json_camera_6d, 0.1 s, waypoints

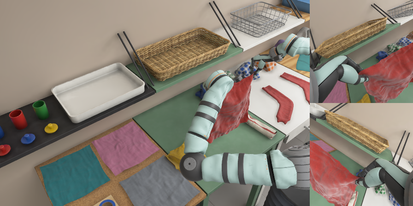R 436 -128 1210, -24 85 47, -62 -50 60, 0, tips 11 35 105, 17 40 105, 2 41 106. L 240 -31 1108, 37 54 76, 53 54 -65, 0, tips 14 -32 106, 19 -40 105, 7 -40 106. Base. Camera 1028, -4 -76 -65
{"right": {"position": [0.436, -0.128, 1.210], "rotation": [-0.745, 0.147, -0.650, -0.622, -0.503, 0.600], "gripper": 0.000, "thumb": [0.011, 0.035, 0.105], "index": [0.017, 0.040, 0.105], "middle": [0.002, 0.041, 0.106]}, "left": {"position": [0.240, -0.031, 1.108], "rotation": [0.761, -0.643, 0.087, 0.534, 0.544, -0.647], "gripper": 0.000, "thumb": [0.014, -0.032, 0.106], "index": [0.019, -0.040, 0.105], "middle": [0.007, -0.040, 0.106]}, "base": [0.000, 0.000, 0.000]}

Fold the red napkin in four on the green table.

{"right": {"position": [0.418, -0.122, 1.249], "rotation": [-0.725, 0.124, -0.677, -0.622, -0.538, 0.568], "gripper": 0.000, "thumb": [0.015, 0.054, 0.097], "index": [0.016, 0.026, 0.099], "middle": [0.004, 0.033, 0.102]}, "left": {"position": [0.221, -0.025, 1.146], "rotation": [0.783, -0.615, 0.095, 0.533, 0.583, -0.614], "gripper": 0.000, "thumb": [0.014, -0.054, 0.097], "index": [0.016, -0.028, 0.099], "middle": [0.005, -0.032, 0.102]}, "base": [0.000, 0.000, 0.000]}
